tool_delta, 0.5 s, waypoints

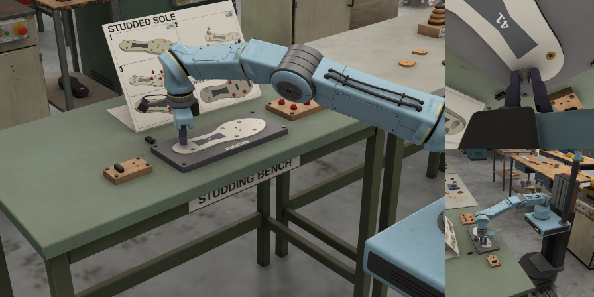R -119 689 1432, 0 100 0, 17 0 -98, 16. Base. Camera 1608, -1 45 89, 100 3 0

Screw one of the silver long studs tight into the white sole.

R500500500500500497510 B500501500
